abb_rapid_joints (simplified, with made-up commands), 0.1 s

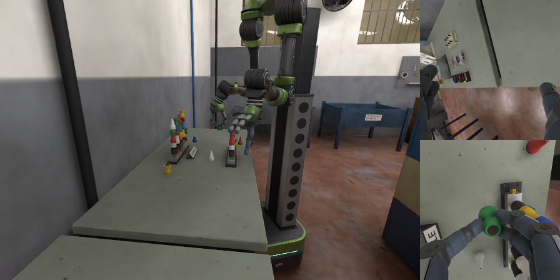R joints -36 -20 118 -25 -80 -125, 322 -82 159, -14 5 -99, -94 31 15, 12, tips 0 -15 144, 12 14 146, -12 13 146. L joints 43 -6 116 0 -105 0, 405 523 242, 52 49 -70, -52 -47 -72, 126, tips 0 75 145, 12 -74 147, -12 -74 147. Torso joints 800. Base. Camera 661 1187 462, -20 -93 -29, -98 21 0
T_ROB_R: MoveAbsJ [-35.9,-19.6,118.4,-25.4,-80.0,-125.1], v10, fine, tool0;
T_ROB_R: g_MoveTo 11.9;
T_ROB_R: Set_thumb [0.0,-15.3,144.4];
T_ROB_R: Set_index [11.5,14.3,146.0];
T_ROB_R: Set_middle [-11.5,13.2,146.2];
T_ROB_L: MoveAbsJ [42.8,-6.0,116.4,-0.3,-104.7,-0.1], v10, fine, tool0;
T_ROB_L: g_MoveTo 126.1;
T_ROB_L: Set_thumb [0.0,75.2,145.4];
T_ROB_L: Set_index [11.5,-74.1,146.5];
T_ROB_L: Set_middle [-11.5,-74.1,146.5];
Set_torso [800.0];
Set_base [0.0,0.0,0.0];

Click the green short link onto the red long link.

T_ROB_R: MoveAbsJ [-43.8,-10.0,116.4,-27.0,-90.3,-121.4], v400, fine, tool0;
T_ROB_R: g_MoveTo 0.0;
T_ROB_R: Set_thumb [0.0,-1.2,138.3];
T_ROB_R: Set_index [11.5,0.0,140.1];
T_ROB_R: Set_middle [-11.5,-0.1,140.3];
Set_base [-0.1,-0.1,0.0];
